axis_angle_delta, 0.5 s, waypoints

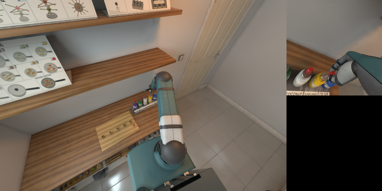R 702 -181 228, -1 0 -100, 96 -30 -1, 7, tips 15 35 124, 21 57 126, 4 57 124. Base. Camera 14 147 1059, 61 -21 -76, -33 -94 0

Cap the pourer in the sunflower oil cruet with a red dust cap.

position: 1.2 -0.8 -0.5; rotation: -0.52 -0.84 -0.17 0.5; gripper: 0.0; thumb: 0.2 1.1 -0.3; index: -0.1 -0.9 -0.3; middle: 0.0 -0.3 -0.1
base: 0.0 0.0 0.0
